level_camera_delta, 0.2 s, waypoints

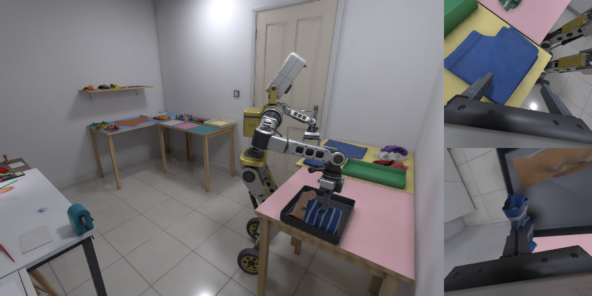R 412 534 751, -13 98 -16, 62 20 76, 3. L 679 579 1575, -15 84 -53, -96 0 27, 100. Base. Camera 1429, -1 34 94, 100 2 0

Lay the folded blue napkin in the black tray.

R508505510497500502497 L500500500 B500500500
